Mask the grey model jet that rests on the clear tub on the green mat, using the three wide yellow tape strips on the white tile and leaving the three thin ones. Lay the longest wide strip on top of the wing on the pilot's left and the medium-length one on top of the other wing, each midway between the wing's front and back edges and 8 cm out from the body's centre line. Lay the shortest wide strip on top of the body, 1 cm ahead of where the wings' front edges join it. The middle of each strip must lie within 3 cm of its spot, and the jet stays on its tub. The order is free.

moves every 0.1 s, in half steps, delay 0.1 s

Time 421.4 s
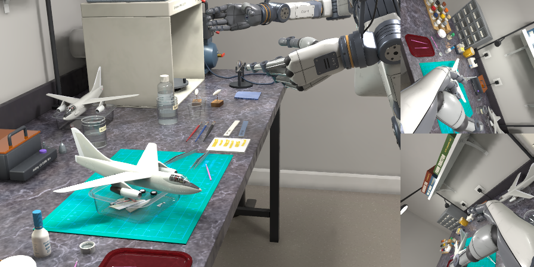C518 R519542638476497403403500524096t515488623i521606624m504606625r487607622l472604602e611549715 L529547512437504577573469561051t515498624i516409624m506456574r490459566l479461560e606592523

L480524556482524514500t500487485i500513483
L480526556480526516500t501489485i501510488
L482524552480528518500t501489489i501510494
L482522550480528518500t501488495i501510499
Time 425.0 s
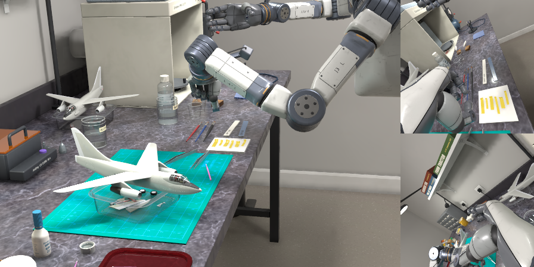C518 R519542638475497403403500525096t515488623i521606624m504606625r487607622l472604602e611549715 L505596593510598515506515401005t517468606i518438608m506457574r490460566l479461559e553583537

L492554546482524516500
L492558544484522514500
L492552536490514510500
L494540526
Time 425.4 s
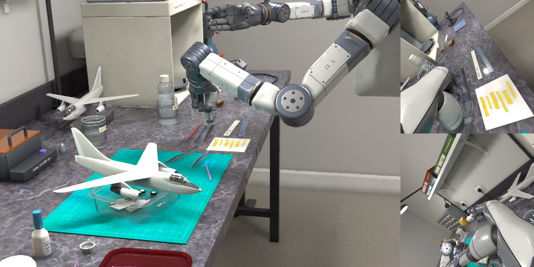C518 R519542638475497403403500525096t515488623i521606624m504606625r487607622l472604602e611549715 L503609602501600501487501401005t517468606i518438608m506457574r490460566l479461559e549582545

L496524514500500502500
L498512506
hold
hold
